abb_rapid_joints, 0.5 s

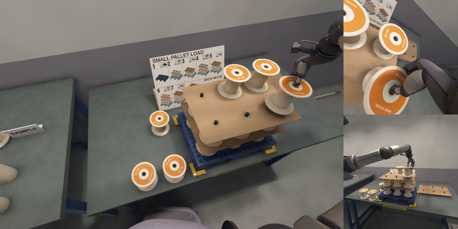R joints 120 59 65 70 -86 -82 25, 542 -381 377, -35 5 -94, 89 -29 -34, 19, tips 12 15 105, 17 48 106, 3 44 104, -10 41 102. Torso joints 835. Base. Camera 123 2 756, 57 4 -82, 7 -100 0
MoveAbsJ [119.9,59.0,64.8,69.7,-86.3,-82.0,24.6], vmax, fine, tool0;
g_MoveTo 18.5;
Set_thumb [11.8,14.5,104.6];
Set_index [17.1,47.7,105.7];
Set_middle [2.5,43.7,104.3];
Set_ring [-10.4,40.8,101.7];
Set_torso [834.7];
Set_base [0.0,0.0,0.0];

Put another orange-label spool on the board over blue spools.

MoveAbsJ [117.8,59.5,63.2,70.8,-86.4,-79.1,25.3], vmax, fine, tool0;
g_MoveTo 3.4;
Set_thumb [12.5,30.5,101.7];
Set_index [16.8,40.6,103.6];
Set_middle [3.4,38.0,101.4];
Set_ring [-10.3,40.5,101.5];
Set_base [0.1,0.0,0.0];
